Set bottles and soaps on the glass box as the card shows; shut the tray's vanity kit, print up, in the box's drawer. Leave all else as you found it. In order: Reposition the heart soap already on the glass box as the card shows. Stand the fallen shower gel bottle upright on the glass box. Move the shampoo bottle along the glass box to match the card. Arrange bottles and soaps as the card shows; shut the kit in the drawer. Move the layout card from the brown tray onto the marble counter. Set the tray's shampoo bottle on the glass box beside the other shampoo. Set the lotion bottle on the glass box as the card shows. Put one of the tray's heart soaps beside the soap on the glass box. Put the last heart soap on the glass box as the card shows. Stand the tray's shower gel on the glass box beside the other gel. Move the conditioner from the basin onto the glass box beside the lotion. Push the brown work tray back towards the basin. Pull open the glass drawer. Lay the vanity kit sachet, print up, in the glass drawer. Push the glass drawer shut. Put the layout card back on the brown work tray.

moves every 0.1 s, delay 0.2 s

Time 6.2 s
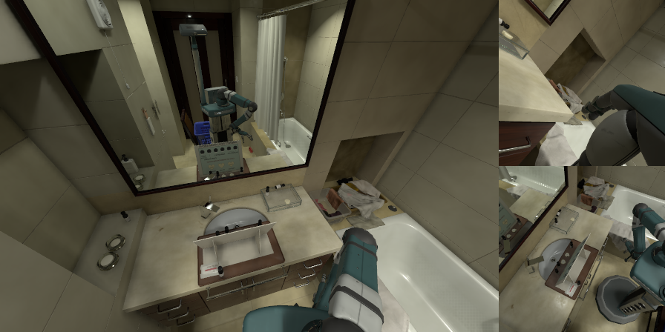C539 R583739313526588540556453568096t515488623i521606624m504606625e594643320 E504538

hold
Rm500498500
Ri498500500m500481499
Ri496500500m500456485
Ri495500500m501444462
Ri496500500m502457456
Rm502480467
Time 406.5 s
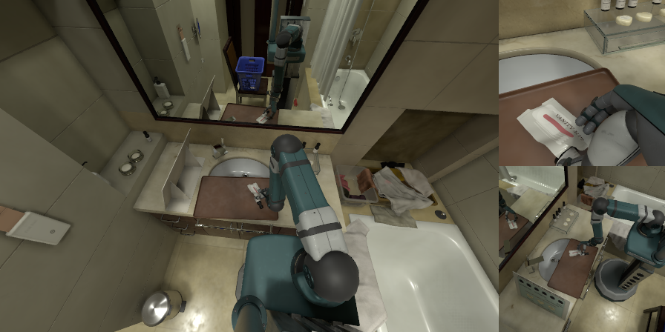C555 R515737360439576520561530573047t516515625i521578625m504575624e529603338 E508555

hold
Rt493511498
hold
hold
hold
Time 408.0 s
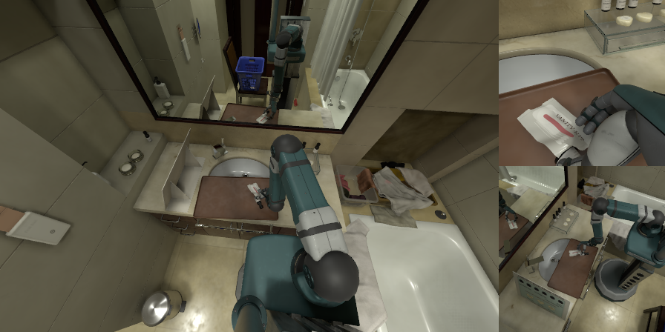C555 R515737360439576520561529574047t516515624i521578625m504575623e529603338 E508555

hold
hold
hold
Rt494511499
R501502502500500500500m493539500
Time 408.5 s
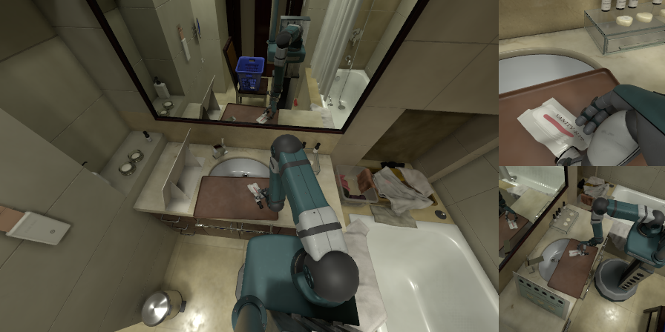C555 R515737360439576520561529574047t516515624i521578625m504575623e529603338 E508555

R502502502499500500500
R503504502
R503501501t497503499m495529499
R502495501t498501500m496526499
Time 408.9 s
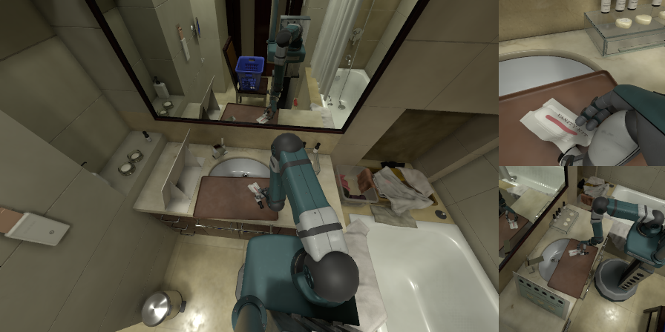C555 R515736360439577520561529574045t513521624i521578625m502586625e530601337 E508555

R501490501t500498500m497520499
R499487500500499500500t503485501i500508500m498517497
R497485500500496497500t504474501i500518500m503504498
R497487499499491494500i500517500m505491501
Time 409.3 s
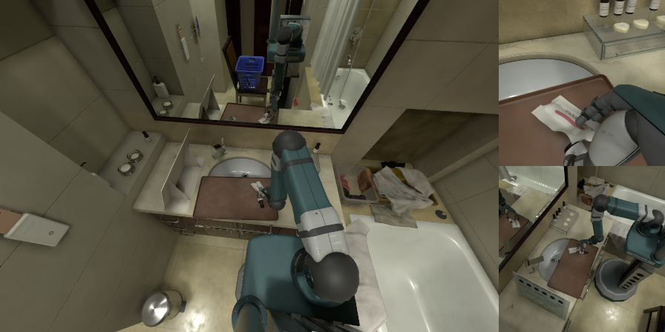C555 R516731359439577520561529574060t512520624i521580626m499611624e530597335 E508555

R496492500499486490500m505485502
R495497499500482487500t501495499
R495499499500479486500m501493501
R495498499500479486500m500497500
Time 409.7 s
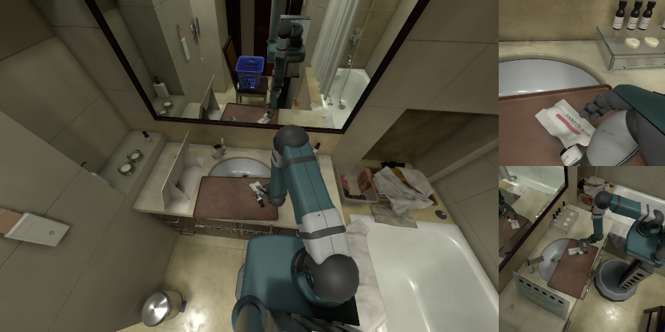C555 R515728359448585509550522584085t515497625i521596626m504600625e529591334 E508555

R496498499500479486500
R495498499500478486500
R494498499499478486500
R494498498499478487500
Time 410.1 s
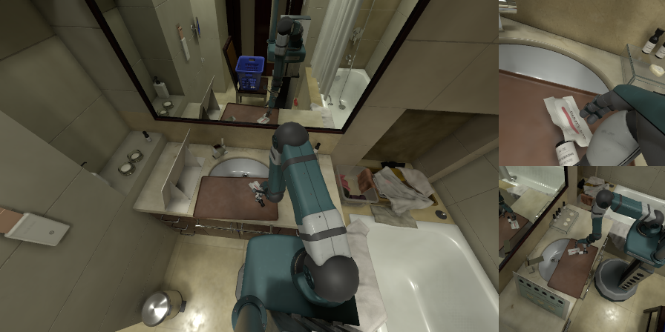C555 R514727357469595493521514597084t515497624i521597626m504597625e528587332 E508555

R495498498500478488500
R495499498500478488500
R495499498500477488500
R494499498500477488500
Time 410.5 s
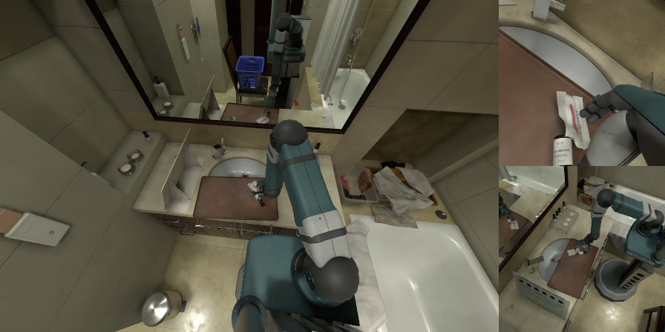C555 R513727357487598486495513599084t515497624i521597626m504597625e526584330 E508555

R494499498500479489500
R495499498500482491500
R497499498500486493500
R498500498500490495500
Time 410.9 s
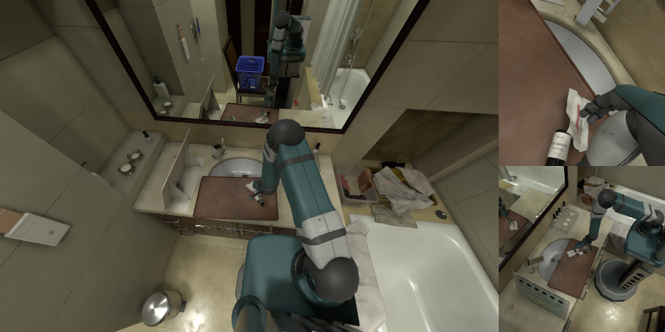C555 R511726356509599486465516592084t515497624i521597626m504597625e523582329 E508555

hold
hold
hold
hold
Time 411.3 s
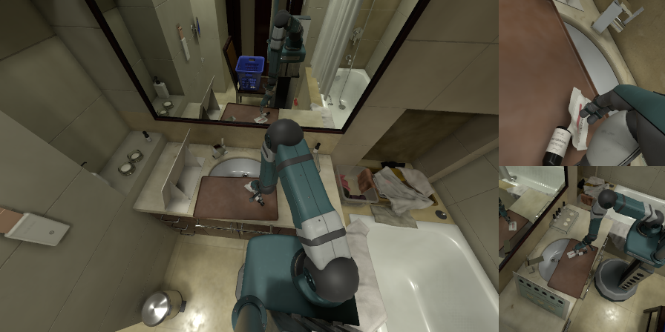C555 R511726355513598487460518590084t515497624i521597626m504597625e522581328 E508555

hold
hold
hold
hold
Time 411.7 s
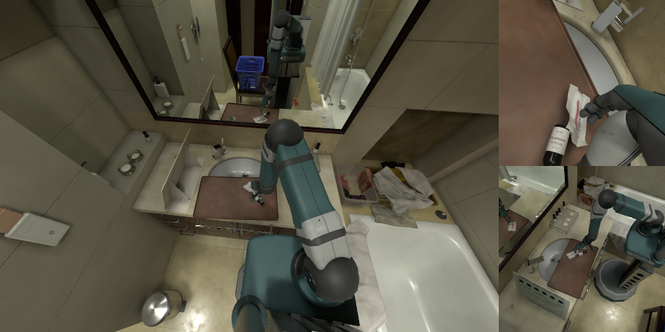C555 R511726355513598487460517590084t515497624i521597626m504597625e522582328 E508555

hold
hold
hold
hold
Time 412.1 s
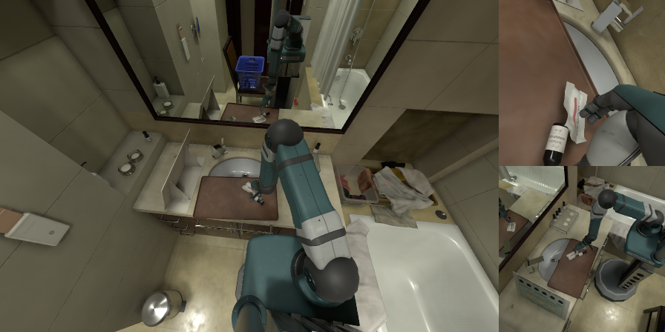C555 R511726355513598487460517590084t515497624i521597626m504597625e522582328 E508555

hold
hold
hold
hold
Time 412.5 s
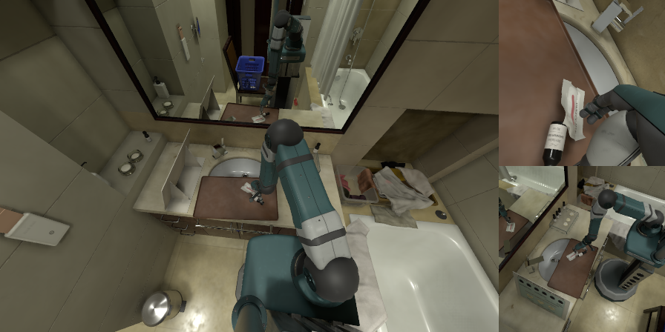C555 R511726355513598487460517590084t515497624i521597626m504597625e522582328 E508555

hold
hold
hold
hold
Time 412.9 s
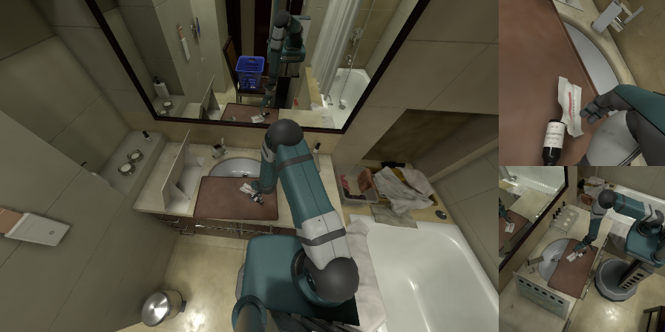C555 R511726355513598487460517590084t515497624i521597626m504597625e522582328 E508555

hold
hold
hold
hold
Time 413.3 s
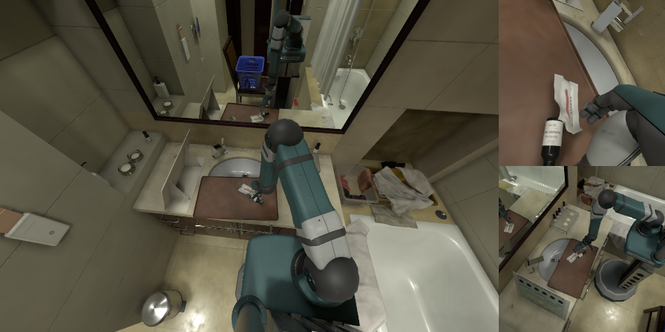C555 R511726355513598487460517590084t515497624i521597626m504597625e522582328 E508555

hold
hold
hold
hold
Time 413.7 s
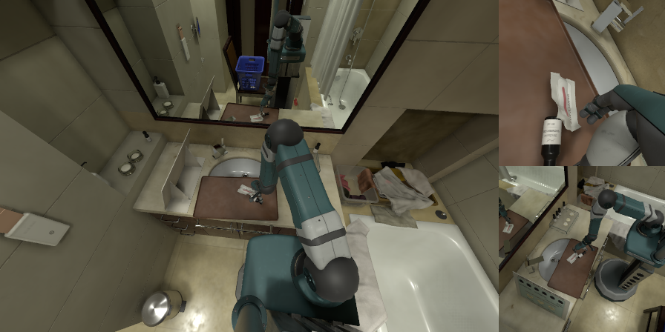C555 R511726355513598487460517590084t515497624i521597626m504597625e522582328 E508555

hold
hold
hold
hold
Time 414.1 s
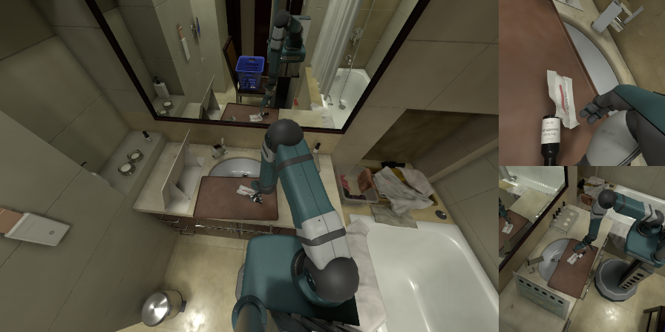C555 R511726355513598487460517590084t515497624i521597626m504597625e522582328 E508555

hold
hold
hold
hold
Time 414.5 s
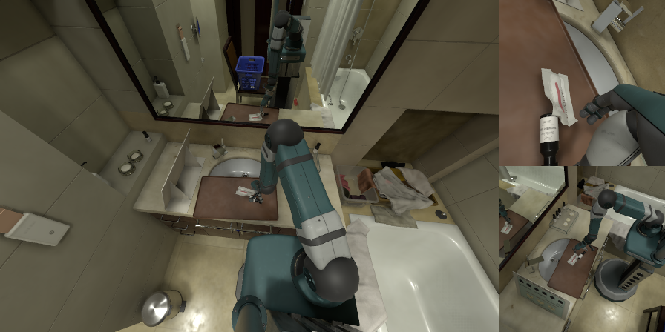C555 R511726355513598487460517590084t515497624i521597626m504597625e522582328 E508555

hold
hold
hold
hold
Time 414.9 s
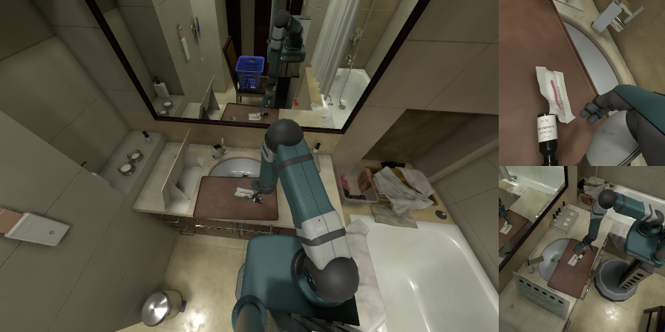C555 R511726355513598487460517590084t515497624i521597626m504597625e522582328 E508555

hold
hold
hold
hold
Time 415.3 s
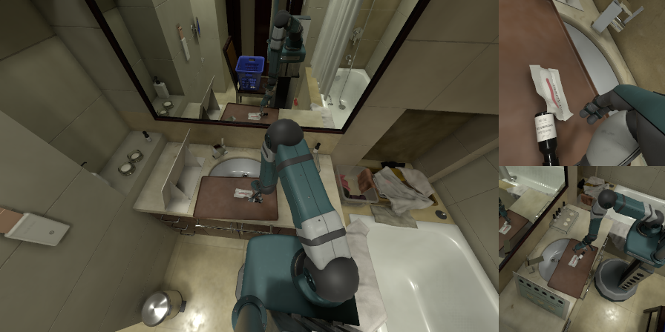C555 R511726355513598487460517590084t515497624i521597626m504597625e522582328 E508555

hold
hold
hold
hold
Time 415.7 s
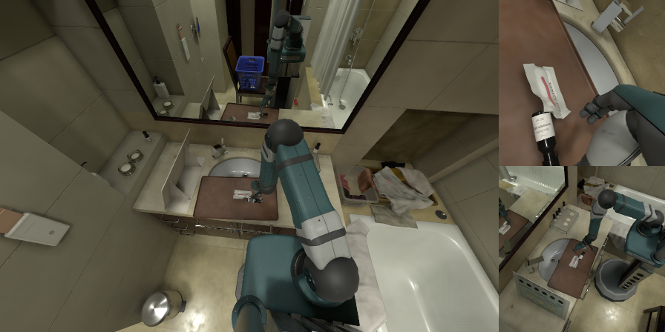C555 R511726355513598487460517590084t515497624i521597626m504597625e522582328 E508555

hold
hold
hold
hold
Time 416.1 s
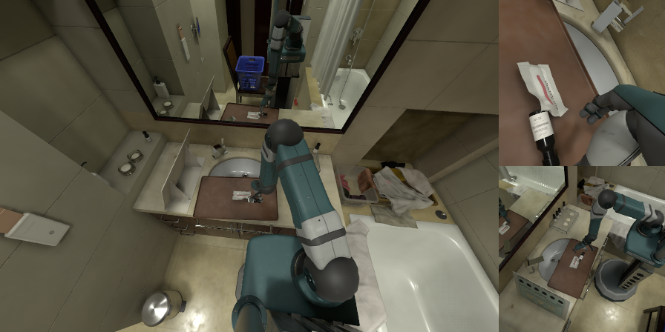C555 R511726355513598487460517590084t515497624i521597626m504597625e522582328 E508555

hold
hold
hold
hold
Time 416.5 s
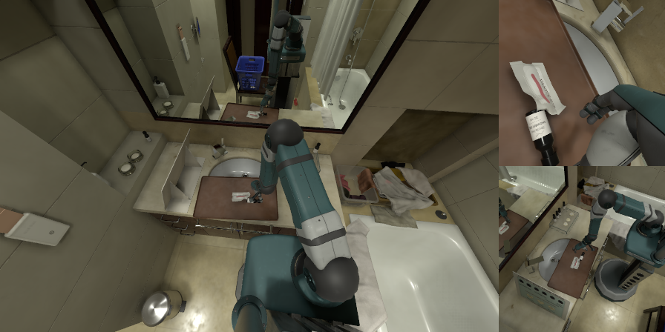C555 R511726355513598487460517590084t515497624i521597626m504597625e522582328 E508555

hold
hold
hold
hold
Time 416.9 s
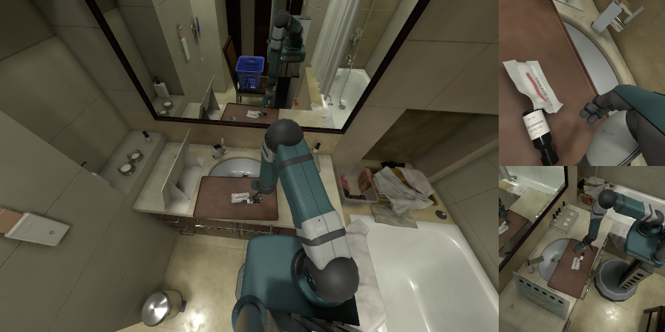C555 R511726355513598487460517590084t515497624i521597626m504597625e522582328 E508555

hold
hold
hold
hold
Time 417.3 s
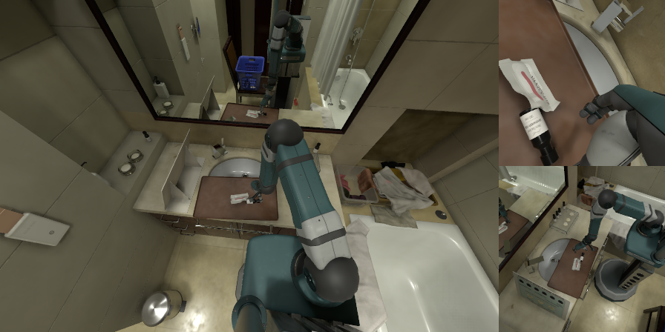C555 R511726355513598487460517590084t515497624i521597626m504597625e522582328 E508555

hold
hold
hold
hold
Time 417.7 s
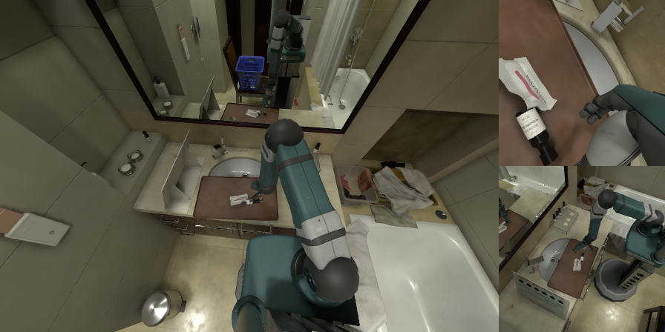C555 R511726355513598487460517590084t515497624i521597626m504597625e522582328 E508555

hold
hold
hold
hold
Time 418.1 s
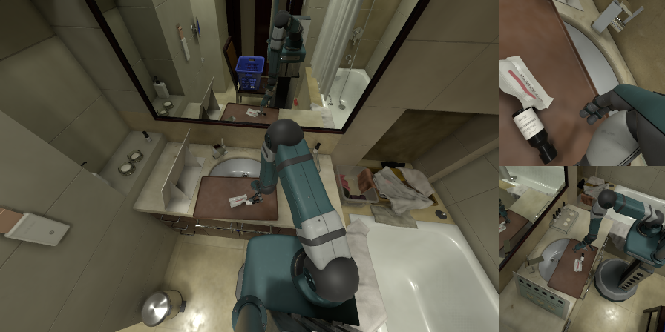C555 R511726355513598487460517590084t515497624i521597626m504597625e522582328 E508555

hold
hold
hold
hold
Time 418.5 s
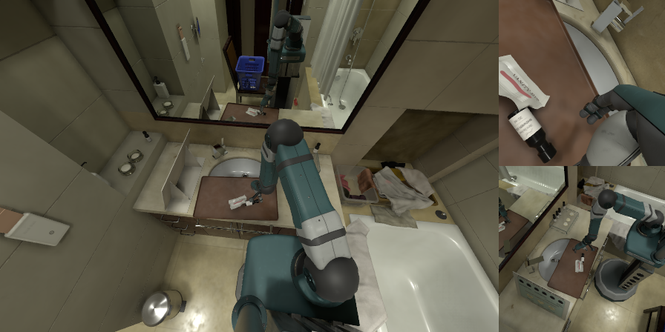C555 R511726355513598487460517590084t515497624i521597626m504597625e522582328 E508555

hold
hold
hold
hold
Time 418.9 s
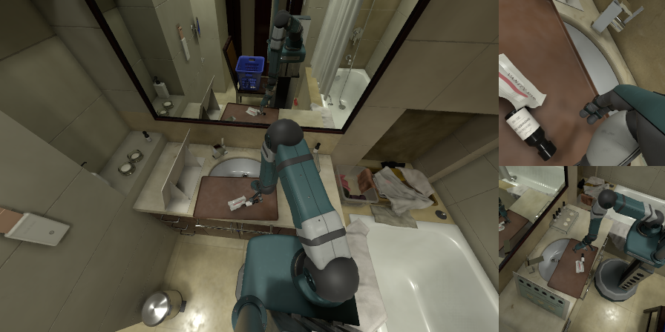C555 R511726355513598487460517590084t515497624i521597626m504597625e522582328 E508555

hold
hold
hold
hold
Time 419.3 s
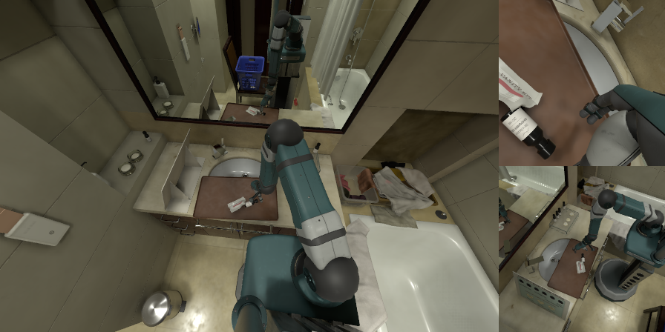C555 R511726355513598487460517590084t515497624i521597626m504597625e522582328 E508555

hold
hold
hold
hold
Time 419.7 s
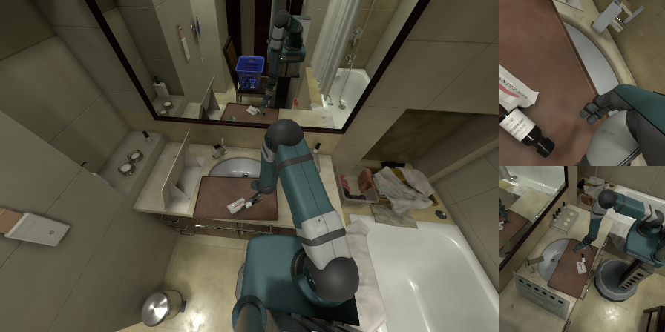C555 R511726355513598487460517590084t515497624i521597626m504597625e522582328 E508555

hold
hold
hold
hold
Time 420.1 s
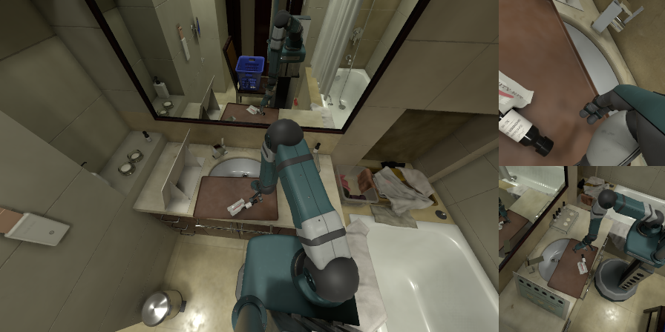C555 R511726355513598487460517590084t515497624i521597626m504597625e522582328 E508555

hold
hold
hold
hold
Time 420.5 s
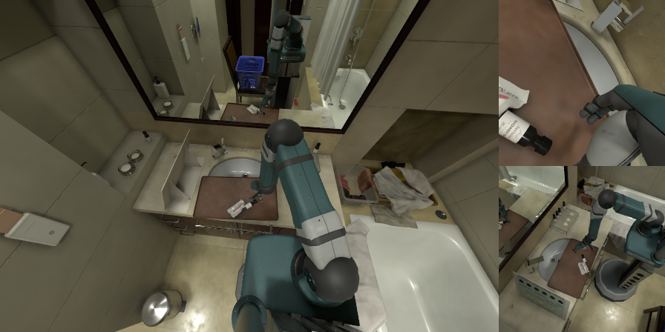C555 R511726355513598487460517590084t515497624i521597626m504597625e522582328 E508555

hold
hold
hold
hold
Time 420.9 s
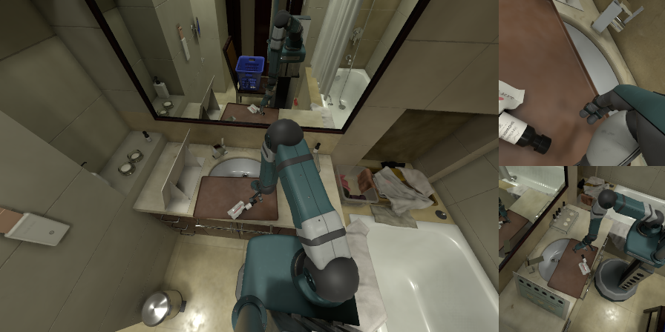C555 R511726355513598487460517590084t515497624i521597626m504597625e522582328 E508555

hold
hold
hold
hold
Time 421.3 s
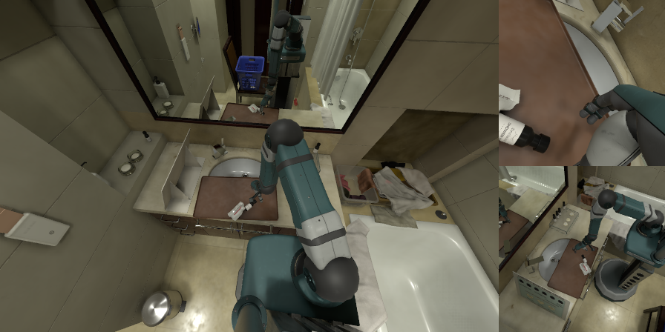C555 R511726355513598487460517590084t515497624i521597626m504597625e522582328 E508555

hold
hold
hold
hold
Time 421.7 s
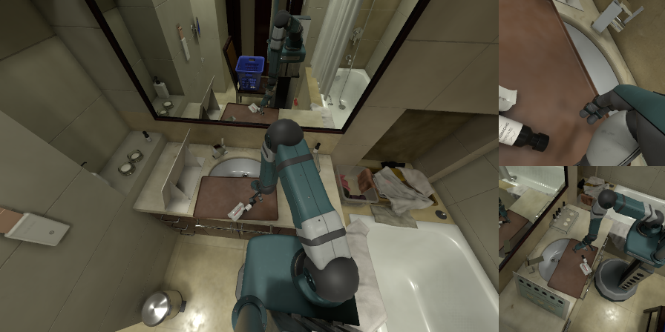C555 R511726355513598487460517590084t515497624i521597626m504597625e522582328 E508555

hold
hold
hold
hold
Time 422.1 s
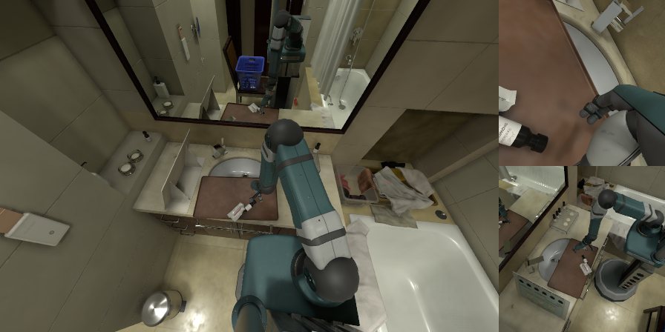C555 R511726355513598487460517590084t515497624i521597626m504597625e522582328 E508555

hold
hold
hold
hold
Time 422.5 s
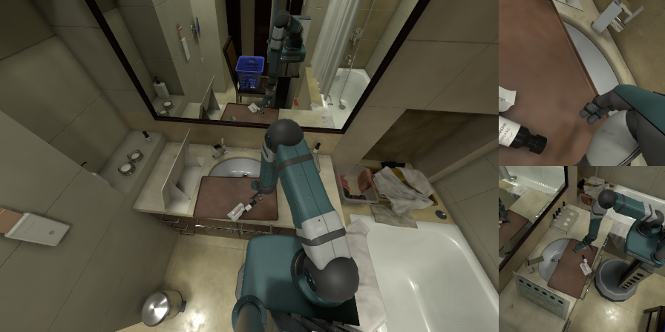C555 R511726355513598487460517590084t515497624i521597626m504597625e522582328 E508555

hold
hold
hold
hold
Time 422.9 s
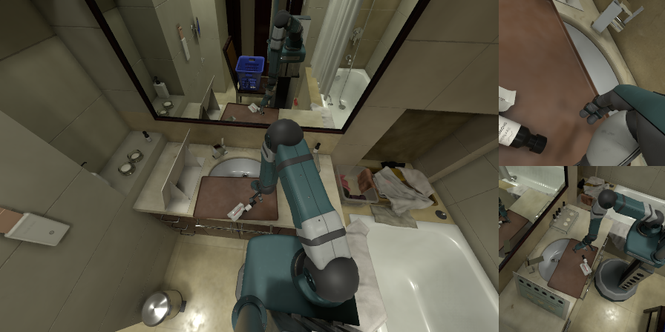C555 R511726355513598487460517590084t515497624i521597626m504597625e522582328 E508555

Ri500501500m500499500
Rt500498500i498503500m500486498
Rt500494500i496506499m501460482
Rt500492499i495507498m501453464
Rt500493499m502463453
Ri498503499
hold
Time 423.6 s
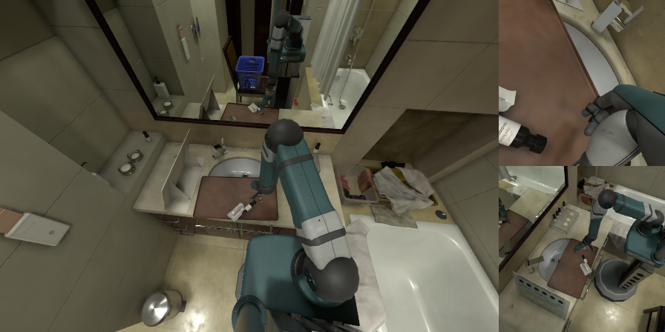C555 R511726355513598487460517590071t515490624i517604624m505548592e522582328 E508555

Rm500499495
Rm500500498
R498500499500499500500t500513502i499486502
R494501494499496499500t500517502i499482502
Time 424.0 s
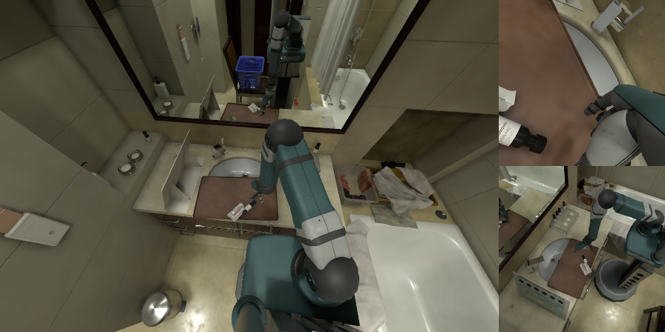C555 R511726355513598487460517590071t515488623i516605624m506544575e522582328 E508555

R489502488497492497500t500515501
R483503482496488495500t500510500i500489500
R478504478495485495500t500509500i500490500
R478505478495484495500t500512500i500490500
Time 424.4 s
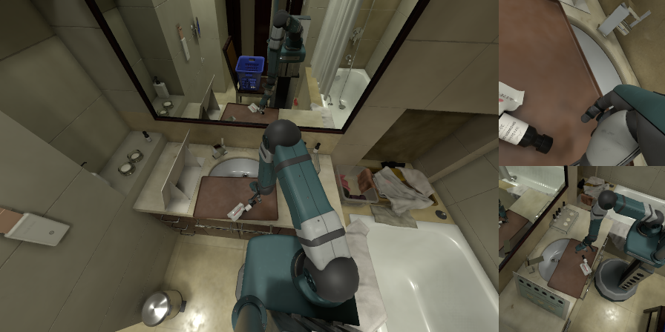C555 R508727352517597485453521586047t515504625i515588626m506544574e518581327 E508555

R481507482496486495500t500511500i500490500
R487511488497491497500t500509500i500495500
R493512493499496499500t500499499i500497499
R497507497t501510498i502486497m500500498
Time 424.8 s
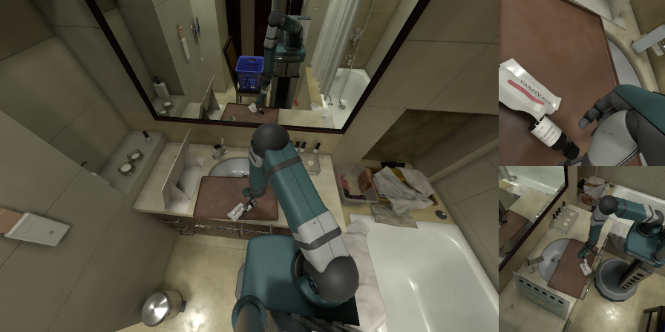C555 R500729344527595484438530573029t515516625i515576626m506544574e511584325 E508555

R499502499t500499500i500498500m500500501
R499500500500500500500t501511499i501490499m500500499
Rt500499500i499506501m500500501
R500501500t500499500
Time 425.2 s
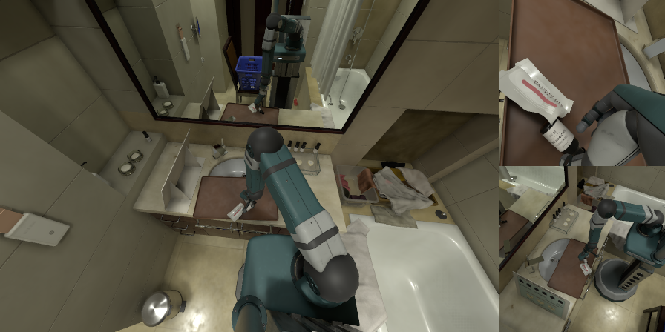C555 R499732343528595484437530571021t515520624i516569625m506544574e510585325 E508555

R501505500500501500500
R502509501499502500500
R501511501499502500500
R501510500500502501500t500505500i500496500
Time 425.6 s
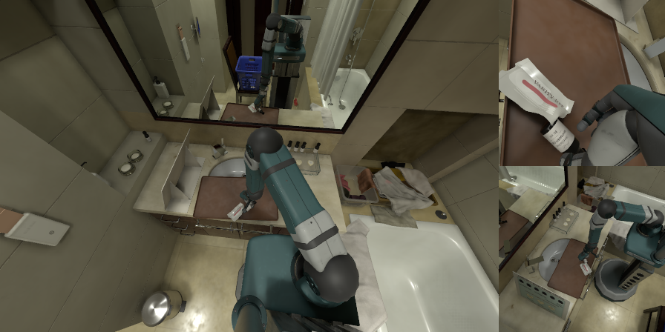C555 R499734343528595483438531572023t515520624i515573625m506544574e510587326 E508555

R501509500
R501508500i500496500
R500505500t500504500i500496500
Rt500503500i500496500
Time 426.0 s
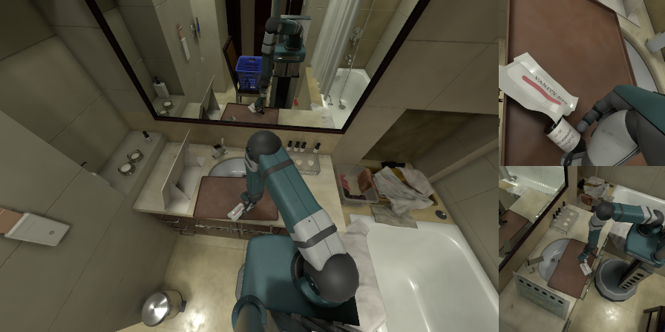C555 R500738343527595483439531573017t515524624i515570625m506544574e509591327 E508555

Rt500503500i500496500
Rt500503500i500496500
Rt500499500i500498500
Rt500503499i500497499
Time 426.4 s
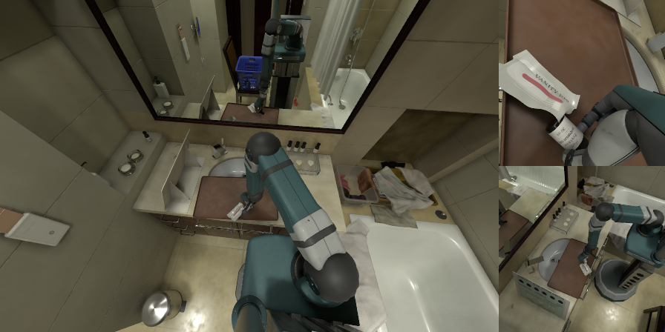C555 R499738343527595483439530573013t515527624i515567625m506544574e509592327 E508555

Rt500507498i501493498m500500497
hold
Rm500500497
Rm500500497
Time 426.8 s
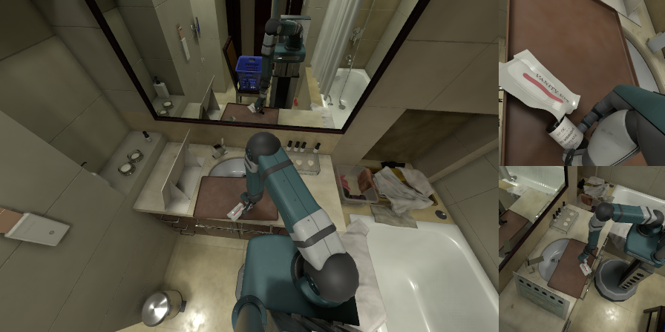C555 R499738343527595483439530573012t515528624i515566625m506544573e509592327 E508555

Rm500500497
R501500501m500500497
R506499505501500500500m500500497
R511498510502500499500
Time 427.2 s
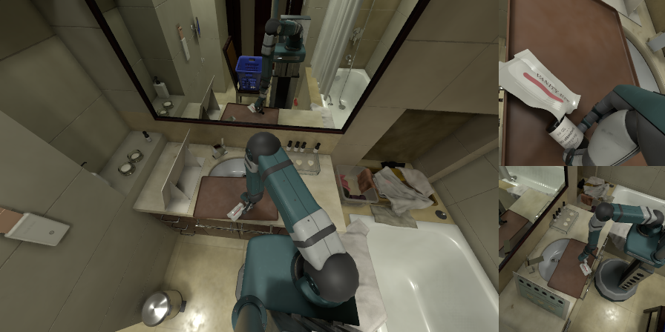C555 R500738343527595483439531573012t515528624i515566625m506544569e509592327 E508555

R515497512503499499500m500500497
R516496513504498499500
R516497513506496498500m500500497
R515498512507493498500
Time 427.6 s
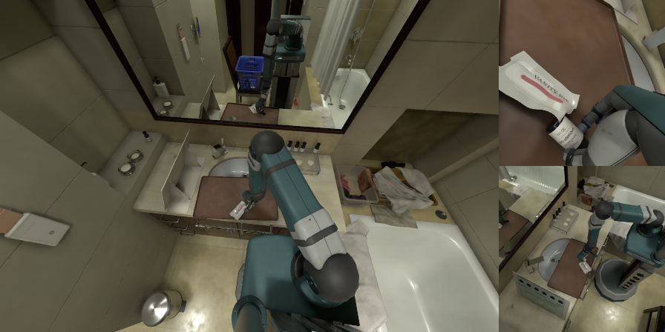C555 R505737347528595487438528573012t515528624i515566625m506544565e514591329 E508555

R515499511509489496500
R514500510510487495500t501506499m500501499
R514501509511486494500
R514501509512486493500
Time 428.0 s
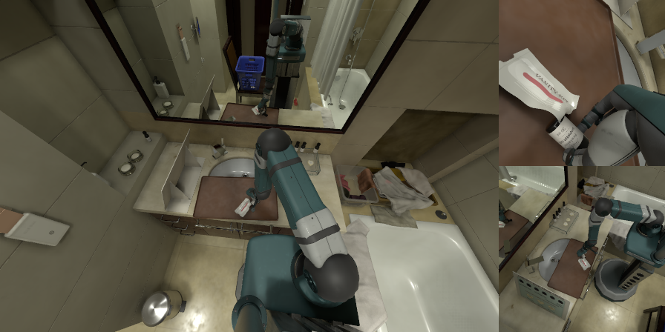C555 R511737352533595501431523568012t515528624i515566625m506544563e518592331 E508555

R515500510512486493500
R514500510512486492500
R515501510512486491500
R515502510513487491500
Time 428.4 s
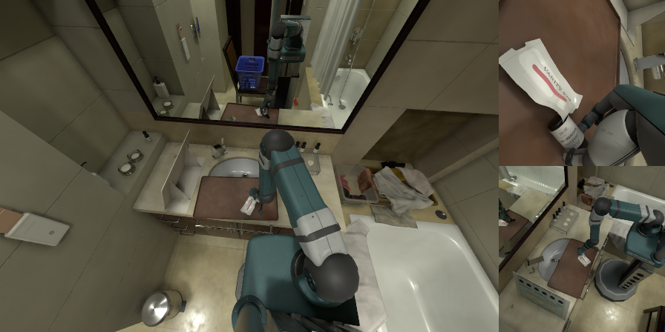C555 R517737358540588527419520555012t516528624i515566625m506545563e521595333 E508555

R514502510512488491500
R514502509511489491500
R513503509510491491500
R513504509509492492500
